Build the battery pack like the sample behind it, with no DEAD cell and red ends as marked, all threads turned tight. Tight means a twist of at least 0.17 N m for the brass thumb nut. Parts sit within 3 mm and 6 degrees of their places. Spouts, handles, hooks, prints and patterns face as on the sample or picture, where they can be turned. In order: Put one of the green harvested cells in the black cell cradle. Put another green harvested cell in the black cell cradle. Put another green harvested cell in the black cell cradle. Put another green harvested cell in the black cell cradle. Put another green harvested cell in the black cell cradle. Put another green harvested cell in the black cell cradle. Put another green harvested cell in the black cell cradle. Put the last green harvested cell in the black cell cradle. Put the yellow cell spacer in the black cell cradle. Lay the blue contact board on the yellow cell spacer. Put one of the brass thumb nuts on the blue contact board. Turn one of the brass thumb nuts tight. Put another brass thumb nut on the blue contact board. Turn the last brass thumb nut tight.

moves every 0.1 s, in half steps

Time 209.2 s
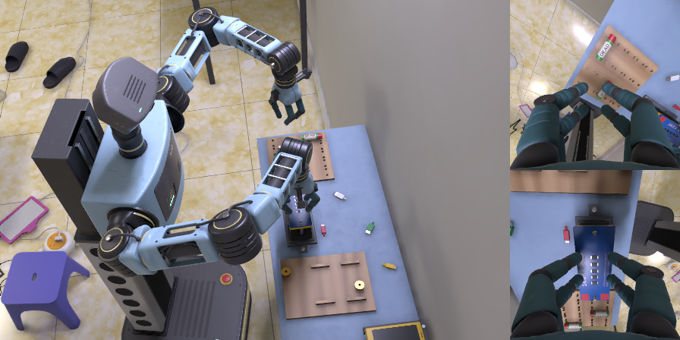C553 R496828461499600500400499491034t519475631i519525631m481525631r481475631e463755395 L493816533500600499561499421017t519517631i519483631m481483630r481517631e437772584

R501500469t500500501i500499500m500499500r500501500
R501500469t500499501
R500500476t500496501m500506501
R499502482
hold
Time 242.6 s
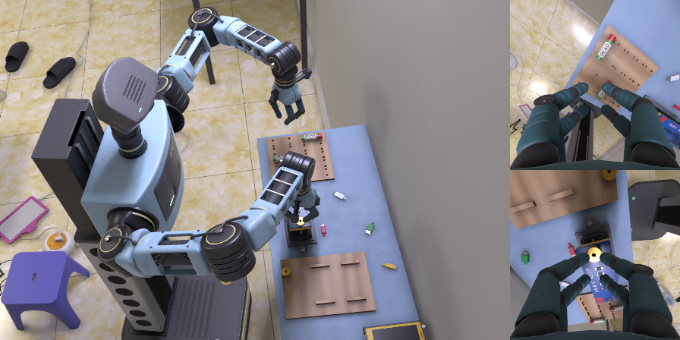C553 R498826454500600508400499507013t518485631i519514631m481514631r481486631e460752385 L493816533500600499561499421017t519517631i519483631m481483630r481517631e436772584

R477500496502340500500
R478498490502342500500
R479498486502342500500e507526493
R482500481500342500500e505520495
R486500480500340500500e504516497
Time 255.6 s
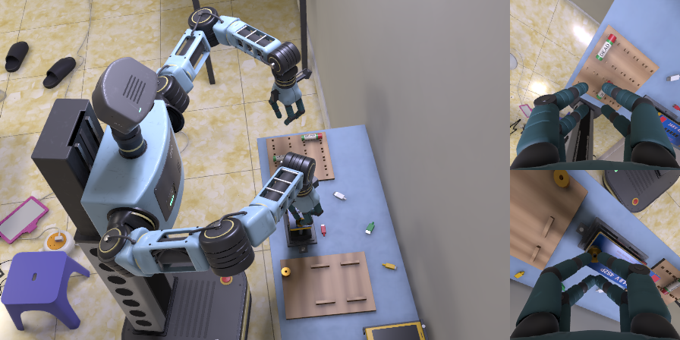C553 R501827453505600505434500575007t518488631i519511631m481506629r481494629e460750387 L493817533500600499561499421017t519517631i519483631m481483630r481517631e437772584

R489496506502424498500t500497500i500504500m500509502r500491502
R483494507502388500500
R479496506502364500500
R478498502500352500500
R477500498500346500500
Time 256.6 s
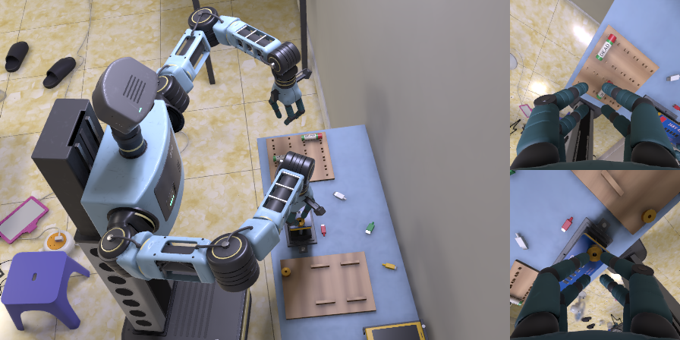C553 R494827452493600505437500422014t518485631i519515631m481515631r481485631e462759383 L493816533500600499561499421017t519517631i519483631m481483630r481517631e436772584

R490500477500344500500
R494498477502344500500
R500500476502344500500e502510498
R504500477500344500500
R508500478500344500500
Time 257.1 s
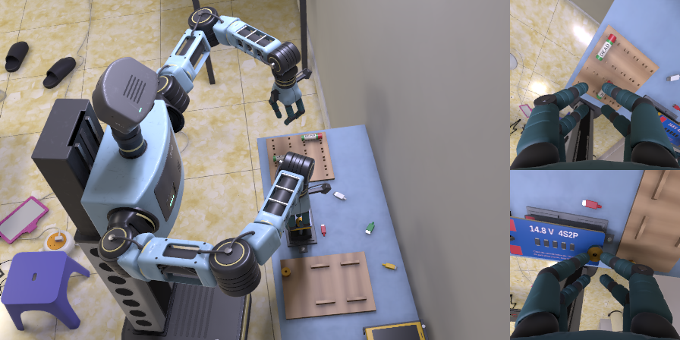C553 R493827448492600497535500406014t518485631i519515631m481515631r481485631e462762382 L493816533500600499561499421017t519517631i519483631m481483630r481517631e436772584

R511498482500344500500
R516498485500344500500
R518500489500344500500
R519500492500344500500
R520500496500344500500
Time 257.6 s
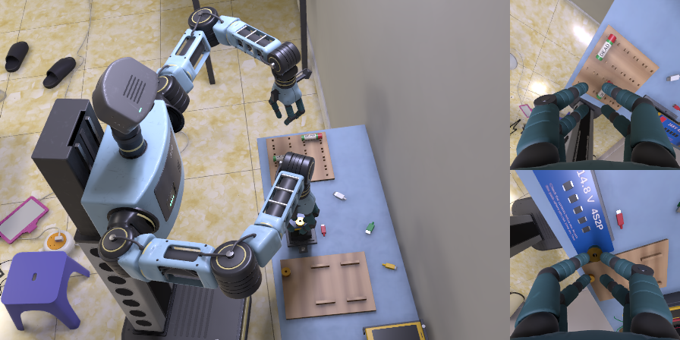C553 R497827445498600492599500483014t518485631i519515631m481515631r481485631e463765382 L493816533500600499561499421017t519517631i519483631m481483630r481517631e436772584

R519498503500344500500e503506504
R517500505500350500500e503506504
R511502506500390500500e500502500
R507504503500434500500
R502504500
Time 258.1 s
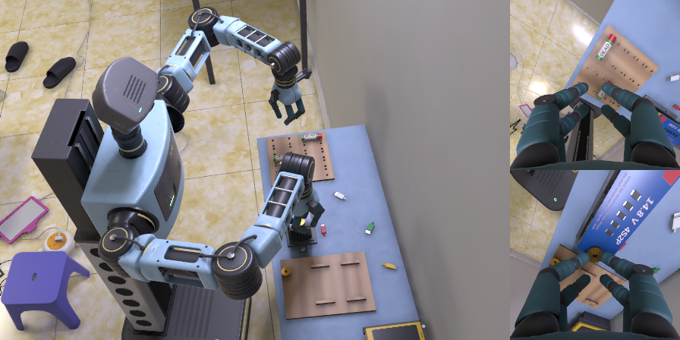C553 R500827446504600494579501561014t518485631i519515631m481515631r481485631e463766382 L493816533500600499561499421017t519517631i519483631m481483630r481517631e436772584

hold
hold
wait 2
Rt500504500i500495500m500495500r500505500
hold
Rm500495500r500505500
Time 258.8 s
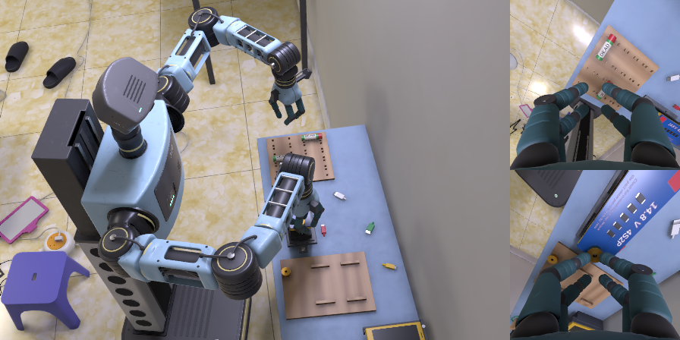C553 R500827446505600494574501567010t518487631i519513631m481512631r481488631e463766382 L493816533500600499561499421017t519517631i519483631m481483630r481517631e436772584

Rt500504500i500495500m500495500r500505500
Rt500499500i500494500m500495500r500505500
Rm500495500r500505500
Ri500496500m500496500r500504500
Rt500512495i500482491m500483491r500517491
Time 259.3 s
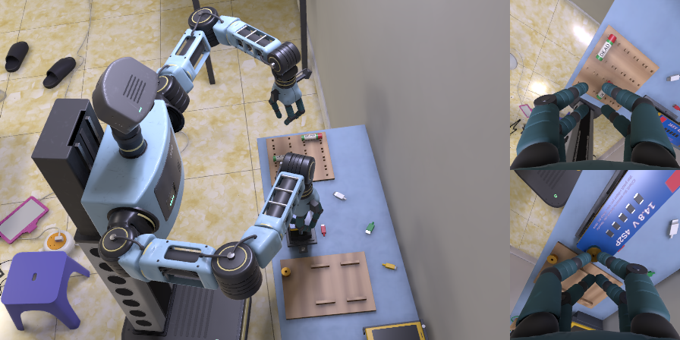C553 R501827447505600494574500567007t518488631i519510632m481506632r481494632e463766382 L493817533500600499561499421017t519517631i519483631m481483630r481517631e437772584

Rt500524487i500467477m500469477r500531477
Rt500532480i500457463m500460463r500540463
R495504497500502500500i500457464m500461465r500539465
R495504497500516500500
R493506495498536500500
R489506494498568500500
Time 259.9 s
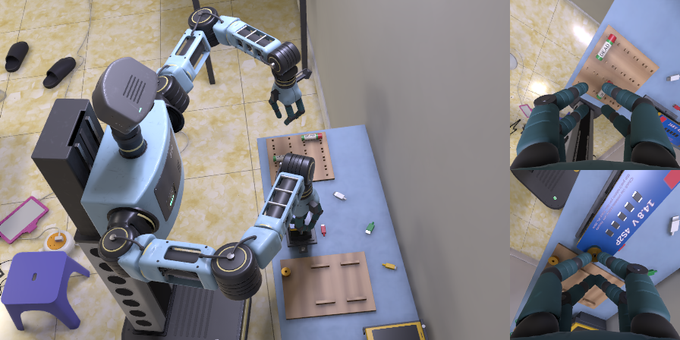C553 R500827446505600494577500564006t518488631i519510632m481505630r481496630e463766381 L493816533500600499561499421017t519517631i519483631m481483630r481517631e437772584

R482506493498598500500
R480506493498618500500
R477506496498628500500
R477506498498634500500
R476506502498634500500e501494506
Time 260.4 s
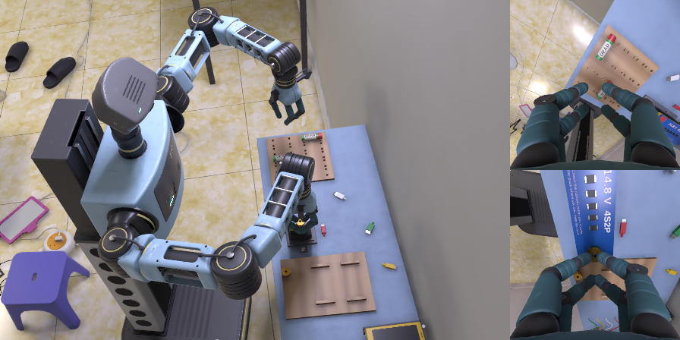C553 R497827445499600492600500494006t518488631i519511632m481505630r481496630e463765382 L493816533500600499561499421017t519517631i519483631m481483630r481517631e437772584

R477506506500636500500e501492506
R479506508500630502500
R485506507500596502500
R489506504498558502500
hold
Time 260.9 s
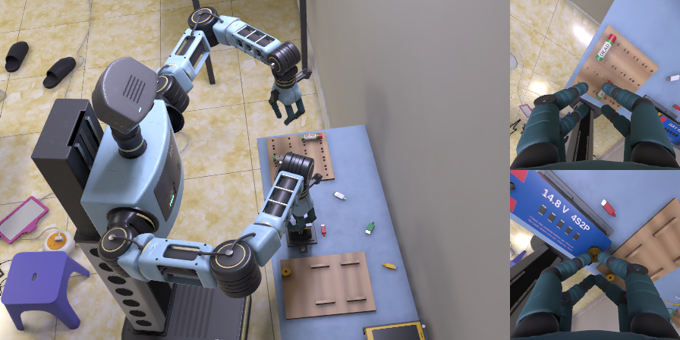C553 R494827447495600494570500429007t517488631i519511632m481505630r481496630e462764382 L493816533500600499561499421017t519517631i519483631m481483630r481517631e436772584

hold
hold
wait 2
R496504499t501530480i500457464m500462466r500538466
R496502499t501523487i500466476m500471478r500529478
R496500499t501507496i500488492m500494494r500506494
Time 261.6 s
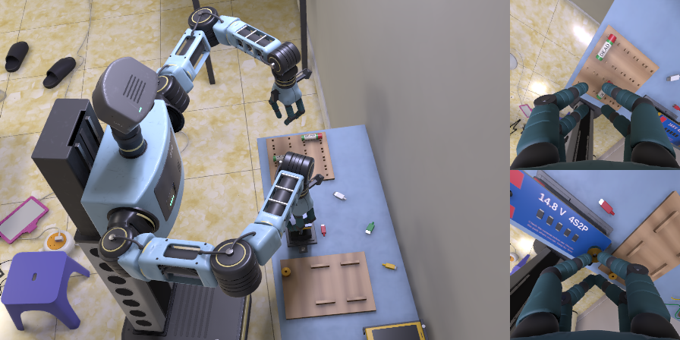C553 R494827447494600494567499426007t517489631i519511632m481505630r481495630e463764382 L493817533500600499561499421017t519517631i519483631m481483630r481517631e436772584

R496496499t501494500i500505498m500512500r500488500
Rt501492501i500508499m500514501r500486501
Rt501491501i500509500
Rt501495501i500506501
R498498498t500499500
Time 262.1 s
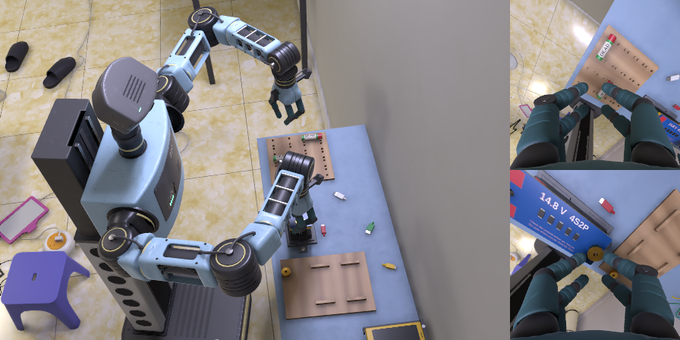C553 R494827447493600494567500425023t519481631i519519631m481518631r481482631e463764382 L493816533500600499561499421017t519517631i519483631m481483630r481517631e436772584

hold
Ri500499500
Ri500499500
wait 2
R496494491502494500500
R493488483502486500500
R487484464500474500500
R482486444500462500500
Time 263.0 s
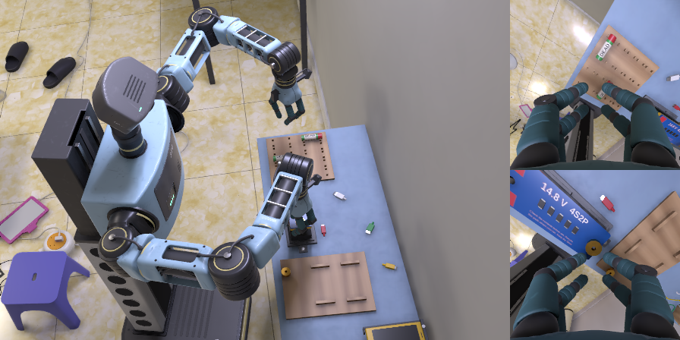C553 R493825444494600494573500431022t518481631i519519631m481519631r481481631e462763380 L493816533500600499561499421017t519517631i519483631m481483630r481517631e436772584

R475496421500448500500
R470510404500436500500
R469530396500428500500
R469550398500426500500
R472562414500432500500
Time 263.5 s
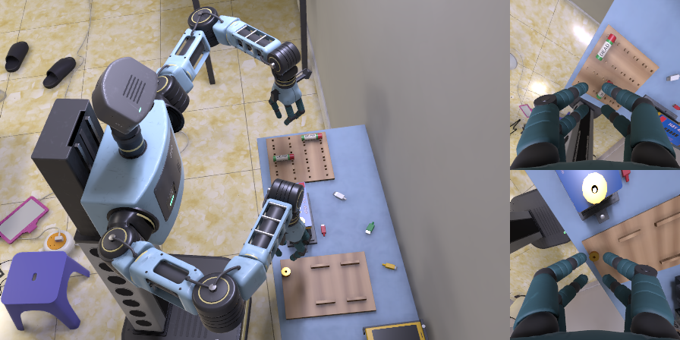C553 R488829426497600493595500468022t518481631i519519631m481519631r481481631e454765365 L493816533500600499561499421017t519517631i519483631m481483630r481517631e436772584

R477564431498440500500
R485554452498454500500
R490542469498466500500e487512482
R493526483
R496512491500490500500
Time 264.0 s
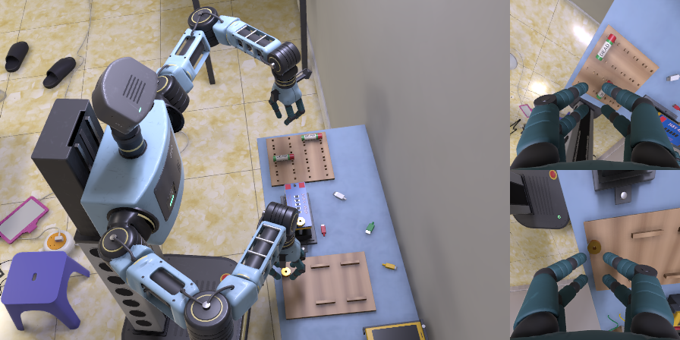C553 R486839418499600492600500494022t518481631i519519631m481519631r481481631e449769357 L493816533500600499561499421017t519517631i519483631m481483630r481517631e436772584

R497504496
hold
hold
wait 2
R498510498
R498522498
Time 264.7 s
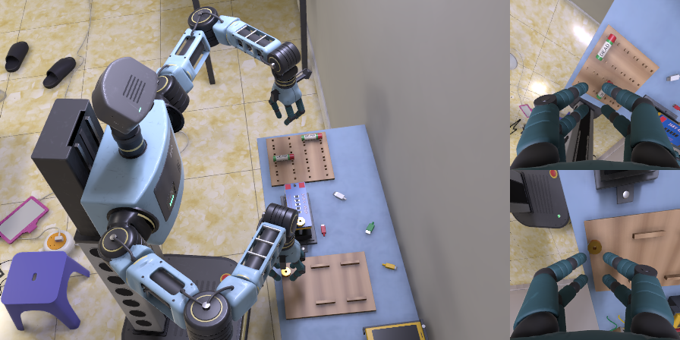C553 R486839418500600492600500495022t518481631i519519631m481519631r481481631e449769357 L493816533500600499561499421017t519517631i519483631m481483630r481517631e436772584

R498534498
R498538500
R498532500
R498522498
R496512499
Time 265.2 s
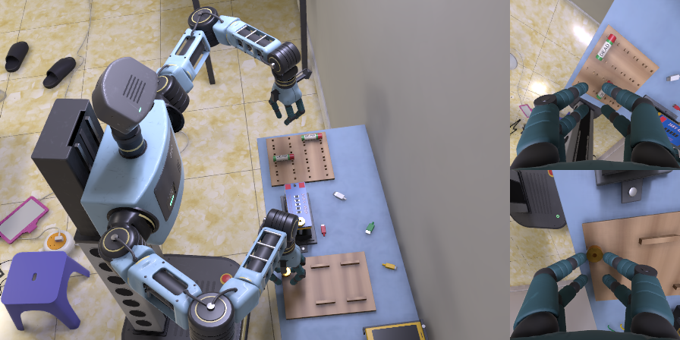C553 R486846418499600492600500495022t518481631i519519631m481519631r481481631e450772358 L493816533500600499561499421017t519517631i519483631m481483630r481517631e436772584

R498506498
hold
hold
hold
Rt500505500i500495500m500495500r500505500
hold
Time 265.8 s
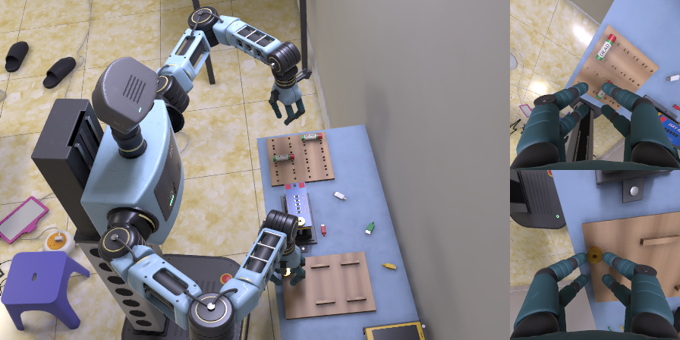C553 R486846418499600492600500495019t518483631i519517631m481517631r481483631e450773358 L493816533500600499561499421017t519517631i519483631m481483630r481517631e436772584

Ri500495500m500495500r500505500
Rt500499500i500501500m500495500r500505500
Rm500495500r500505500
Rt500505498i500493497m500495498r500505498
Rt500508498i500489497m500493497r500507497
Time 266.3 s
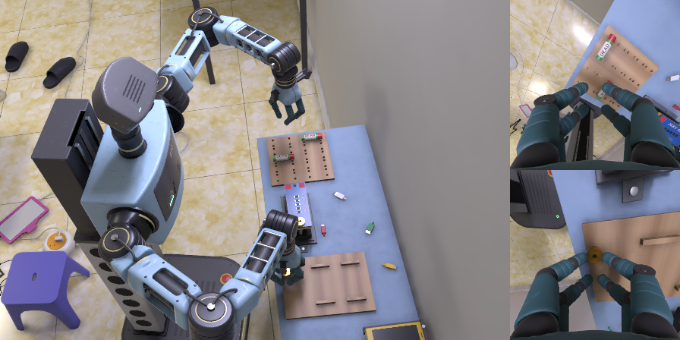C553 R486846418500600492600500495017t518483631i519516631m481510630r481490630e450773358 L493816533500600499561499421017t519517631i519483631m481483630r481517631e436772584

Ri500489497m500495497r500505497
R498502498
Rt500505498i500492497m500496498r500503498
R498504498t500505498i500492497m500495498r500505498
R498498498500498500500t500506498i500491497m500494498r500506498
R498488500i500489496m500493498r500507498
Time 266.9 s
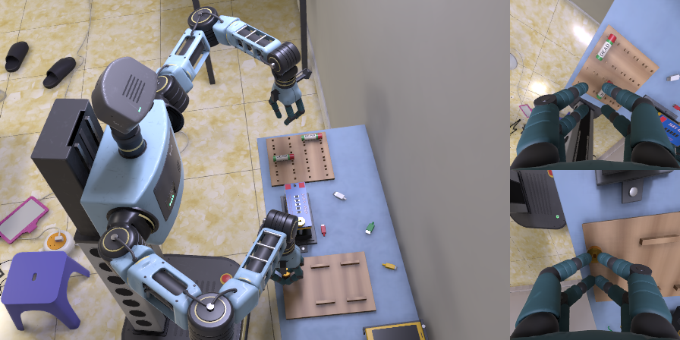C553 R486846418500600492600500496007t518488630i519511630m481506628r481494628e450773357 L493817533500600499561499421017t519517631i519483631m481483630r481517631e436772584

R499466506498490500500t500507497i500488495m500492497r500508497
R503444516498482500500t500508497i500487494m500491496r500509496
R506422535500468500500t500509496i500486493m500490495r500510495
R512410557500458500500t500510496i500484493m500489494r500511494
R517408584500448500500t500511496i500483492m500488494r500512494
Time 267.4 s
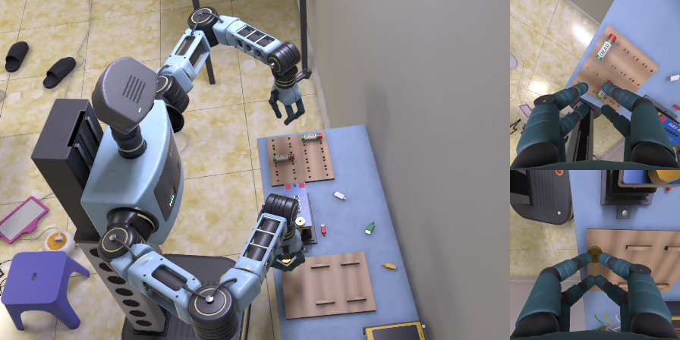C553 R487834424501600492599500513007t518488630i519511630m481506629r481494629e451768360 L493816533500600499561499421017t519517631i519483631m481483630r481517631e436772584

R523412606500442500500t500512495i500482491m500487493r500513493e548460583
R525426626500438502500i500481490m500486492r500514492e554464604
R525438638500436500500t500513494i500480489m500485491r500515491
R525454646500434500500i500479489m500484491r500516491
R525466650502434500500
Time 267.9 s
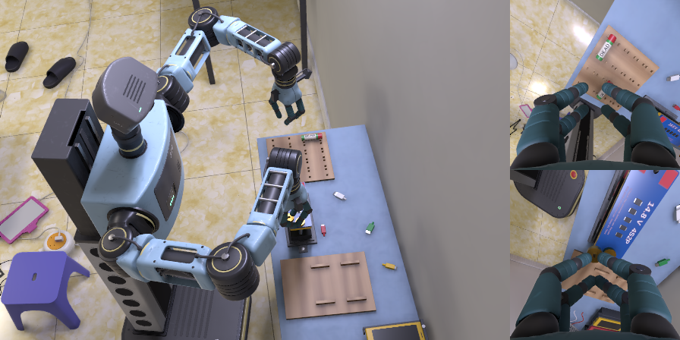C553 R493821449504600492585501552007t518488630i519511630m481505628r481495628e461762380 L493816533500600499561499421017t519517631i519483631m481483630r481517631e436772584

R525482650502436500500
R525500646502438500500
R521516628502444500500
R515526607502452498500
R509528574504466497500
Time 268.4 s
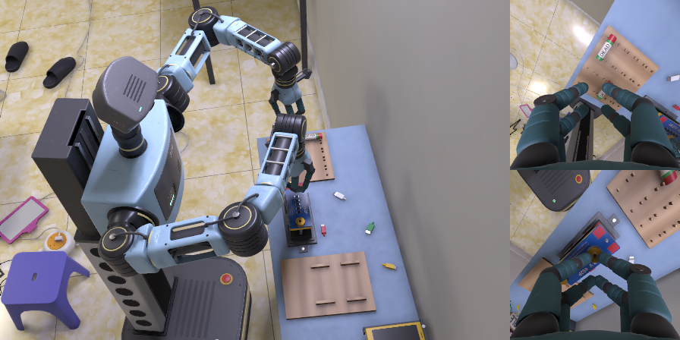C553 R497821473505600494562502578007t518488630i519511630m481505628r481495628e466764405 L493817533500600499561499421017t519517631i519483631m481483630r481517631e437772584

R506526544504478497500
R504518520502488498500
R501510508
hold
hold
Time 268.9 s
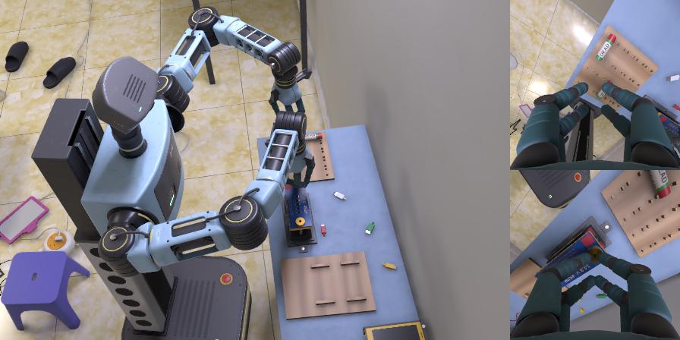C553 R499825479506600495554501584007t518488630i519511630m481505628r481495628e466766410 L493816533500600499561499421017t519517631i519483631m481483630r481517631e437772584

R498500498
R498500498502500500500
hold
hold
R497498496
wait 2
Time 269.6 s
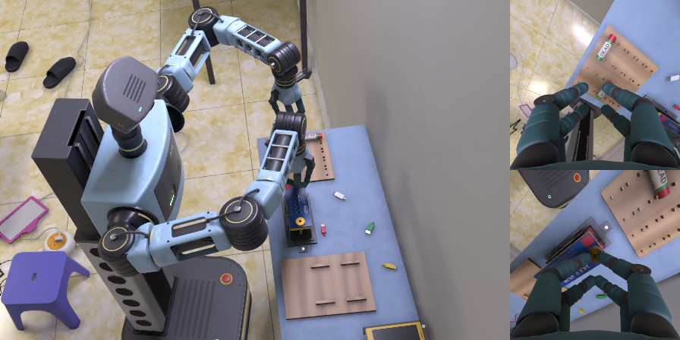C553 R499825479507600496554500584007t518488630i519511630m481505628r481495628e466766410 L493816533500600499561499421017t519517631i519483631m481483630r481517631e437772584

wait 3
R498500498
R498504498
R498508498
R498508498
R498508498
hold
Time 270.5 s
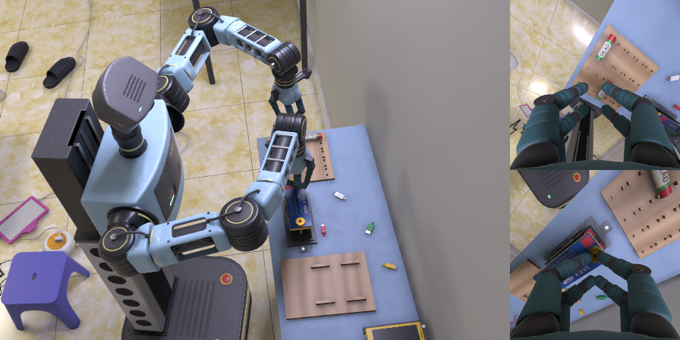C553 R499826479507600496554500584007t518488630i519511630m481505628r481495628e466767410 L493816533500600499561499421017t519517631i519483631m481483630r481517631e437772584

hold
hold
hold
R497500494500518500500
R495500493500542500500
R490502490500584500500
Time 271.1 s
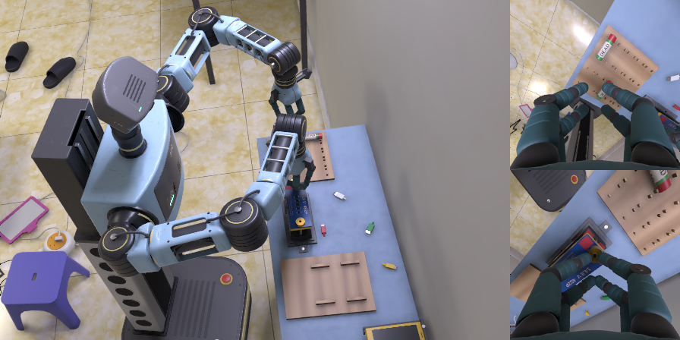C553 R498826478506600495564500577007t518488630i519511630m481505628r481495628e466767410 L493816533500600499561499421017t519517631i519483631m481483630r481517631e437772584

R483502487500618500500
R479502487500644500500
R476502492498656500500e497492509
R475502496498660500500e498492509
R476502500500662500500e497488505
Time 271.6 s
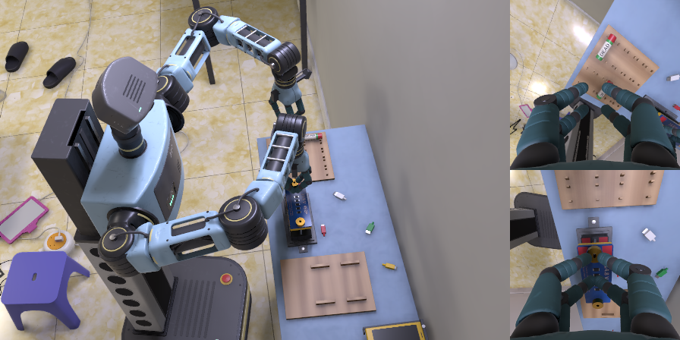C553 R495826477499600492600500493007t518488630i519511630m481505628r481495628e466766410 L493816533500600499561499421017t519517631i519483631m481483630r481517631e437772584

R476502504500662500500e499492504
R477502510500664500500
R482502513500664500500
R485502517500664500500
R489502520500664500500
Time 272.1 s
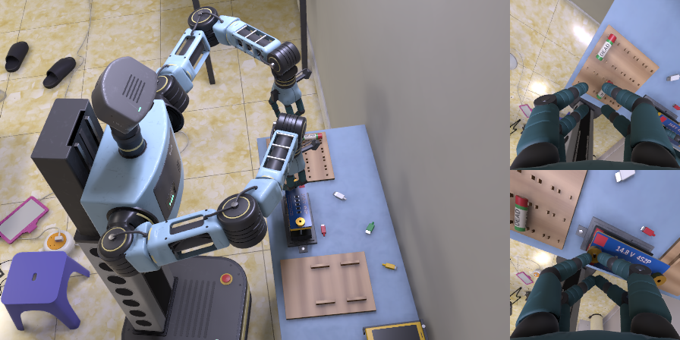C553 R491826479493600496550500413007t518488630i519511630m481505628r481495628e465764410 L493816533500600499561499421017t519517631i519483631m481483630r481517631e437772584

R494502521500662500500
R500502520500662500500
R504502520500664500500
R509502519502664500500
R513502516502664500500e493476507
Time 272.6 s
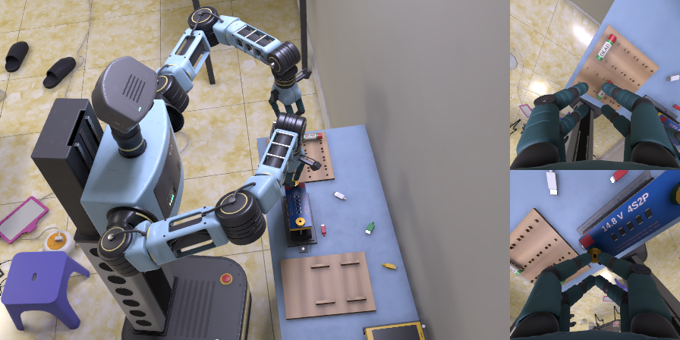C553 R491827484494600504438500422007t518488630i519511630m481505628r481495628e465762411 L493816533500600499561499421017t519517631i519483631m481483630r481517631e437772584

R516502511502664500500
R518502507500664500500
R521502502500664500500
R520502498500662500500
R521502492502662500500
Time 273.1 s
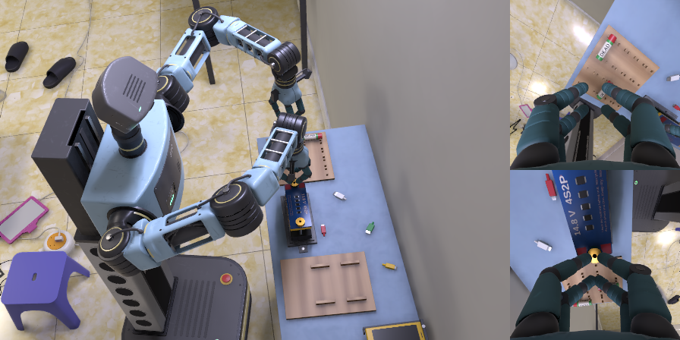C553 R496827485501600507402500518007t518488630i519511630m481505628r481495628e463756413 L493817533500600499561499421017t519517631i519483631m481483630r481517631e437772584

R518502489502662498500
R515502483500664498500
R513502481500664498500
R508502478500664500500e480466526
R504502477500656498500
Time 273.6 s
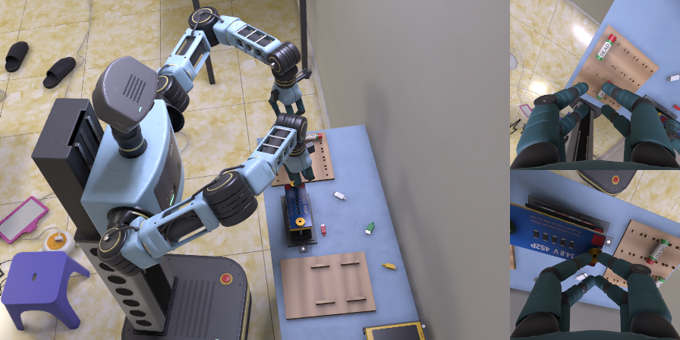C553 R499827482507600502470500595007t518488630i519511630m481505628r481495628e460750416 L493816533500600499561499421017t519517631i519483631m481483630r481517631e437772584

R501502482500614498500
R498502488500568498500
hold
hold
hold
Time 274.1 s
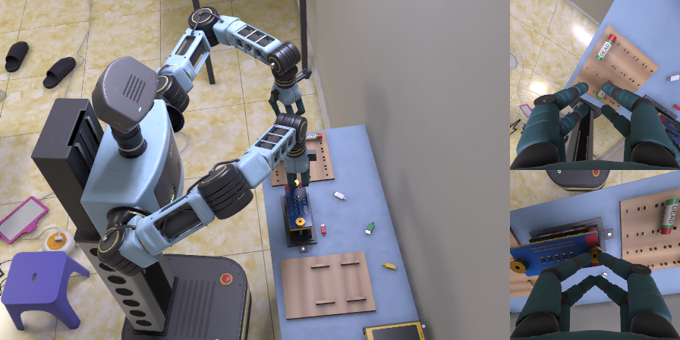C553 R499827481508600499509500600007t518488630i519511630m481505628r481495628e458747418 L493816533500600499561499421017t519517631i519483631m481483630r481517631e437772584

hold
R498500498500498500500m500485491
R498498498500492500500t501510496i500485493m500490495r500510495
R498496500500478500500t501502499i500495498m500501500r500499500
R497494505500458500500t500497501i500503501m500509503r500491503
R496494509500422500500t500496501i500504501m500509503r500491503
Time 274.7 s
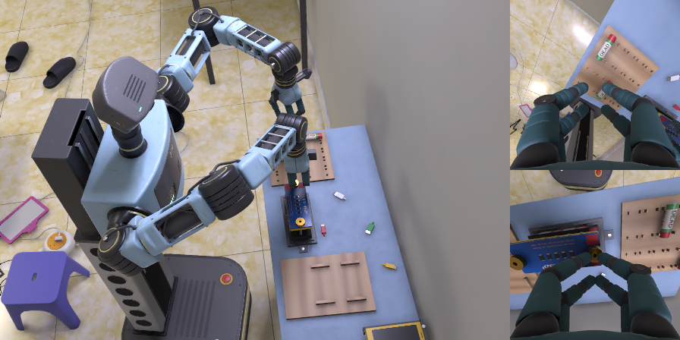C553 R499826481508600500501500600007t519488630i519511630m481508629r481492629e459747418 L493817533500600499561499421017t519517631i519483631m481483630r481517631e437772584

R492494514500386500500t500496501i500505501m500508502r500492502
R489496516500360500500
R487498517500348500500i500502500
R484498513500344500500t500501500
R480498512500342500500t500501500
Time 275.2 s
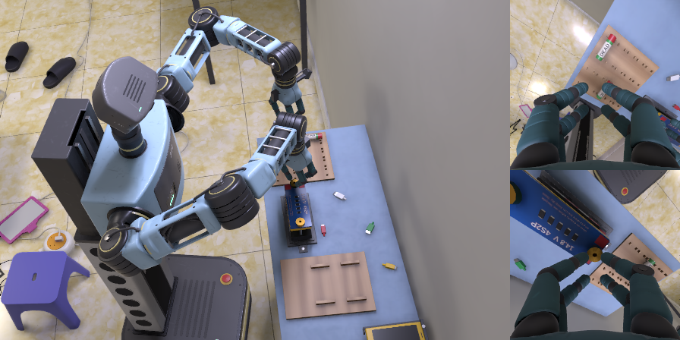C553 R497826484505600505424500565016t519484631i519516631m481515631r481485631e461752414 L493816533500600499561499421017t519517631i519483631m481483630r481517631e437772584

R477498506502342500500
R476500502502340500500
R475500496502340500500
R476500492500340500500
R477498488500340500500
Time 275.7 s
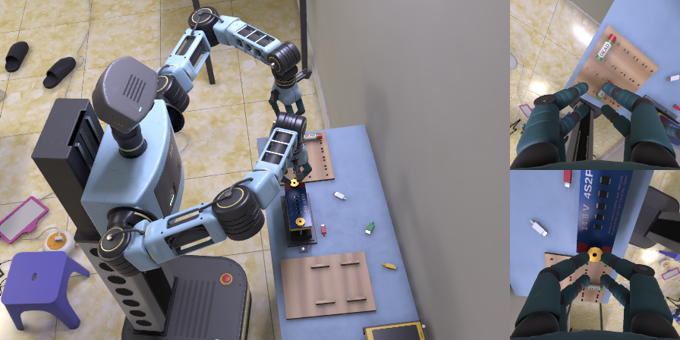C553 R493826485497600507406500466015t519485631i519516631m481515631r481485631e464759411 L493816533500600499561499421017t519517631i519483631m481483630r481517631e437772584

R481500485500340500500
R484500481500340500500
R488500478500340500500
R492500477500340500500
R498498476500340502500
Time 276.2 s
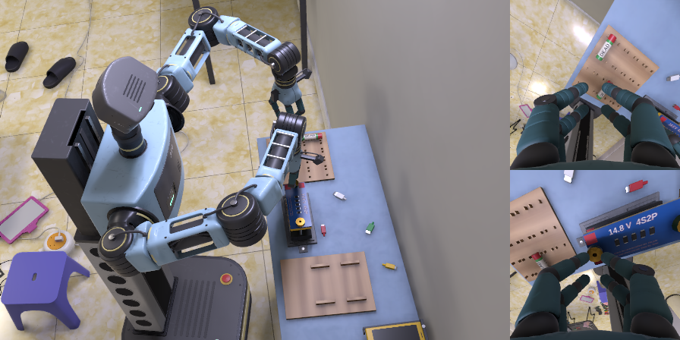C553 R491826482492600501485500401015t519485631i519516631m481515631r481485631e465763410 L493816533500600499561499421017t519517631i519483631m481483630r481517631e437772584

R502498477500342502500
R506498477500342500500e500504500
R511498480500340500500
R515500481500340500500
R518498487500340500500
